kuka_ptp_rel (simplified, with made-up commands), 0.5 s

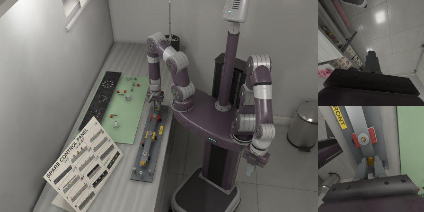R joints 100 16 45 120 34 1 23, 23 -414 889, 1 1 -100, 40 -92 -1, 22. L joints 38 -4 -7 139 12 42 -47, 288 331 1143, 22 0 -98, 0 100 0, 0. Torso joints 760. Base. Camera 1127 557 2309, -55 -47 -69, -63 78 -3

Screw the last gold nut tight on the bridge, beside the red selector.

R: PTP_REL {A1 -0.05, A2 -0.08, A3 0.12, A4 -0.07, A5 27.90, A6 -0.02, A7 28.31}
R: GRIP(16.5)
L: PTP_REL {A1 0.03, A2 0.04, A3 0.01, A4 -0.03, A5 0.02, A6 0.00, A7 -0.05}
